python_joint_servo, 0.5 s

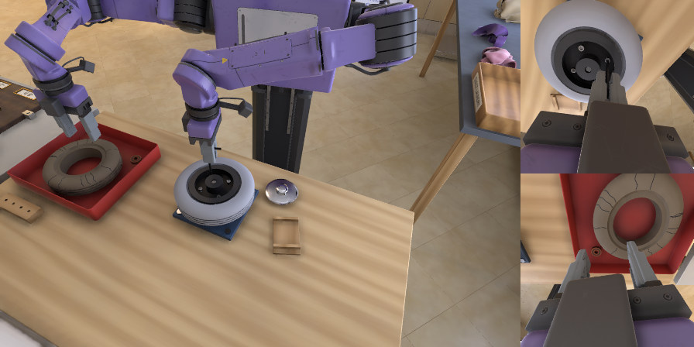R joints 124 86 60 112 -49 -114 62, 430 -420 171, 0 0 -100, 0 -100 0, 56. L joints 109 1 73 89 -44 -89 24, 416 -98 150, 0 0 -100, -100 -9 0, 8. Torso joints 713. Base. Camera 888 120 637, -67 -13 -73, -21 98 2
right.servo_j([2.168, 1.509, 1.046, 1.953, -0.860, -1.984, 1.087])
right.gripper.move(0.056)
left.servo_j([1.906, 0.016, 1.282, 1.559, -0.766, -1.554, 0.420])
left.gripper.move(0.008)
torso.move(0.713)
base.move(0.000, 0.000, 0.000)

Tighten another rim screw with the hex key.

left.servo_j([2.162, -0.107, 1.048, 1.553, -0.527, -1.293, 1.590])
left.gripper.move(0.000)
